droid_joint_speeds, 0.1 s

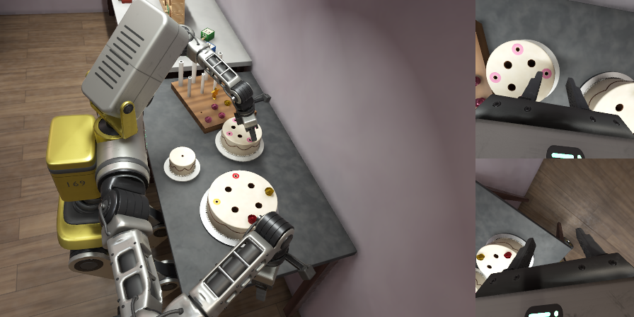R joints 145 83 -125 114 -83 102 -115, 360 -404 269, 12 -8 -99, -57 -82 0, 80. L joints 104 46 -110 105 -101 67 -118, 508 195 148, 34 -1 -94, -1 -100 0, 47. Torso joints 342. Base. Camera 105 -681 1062, 26 62 -74, 96 -23 14

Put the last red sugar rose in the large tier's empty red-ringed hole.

[0.00, 0.00, 0.00, 0.00, 0.00, 0.00, 0.00, 0.27, -0.06, 0.34, -0.02, -0.31, 0.00, -0.01, -0.13, 0.57, 0.000, 0.000, 0.000, 0.00]
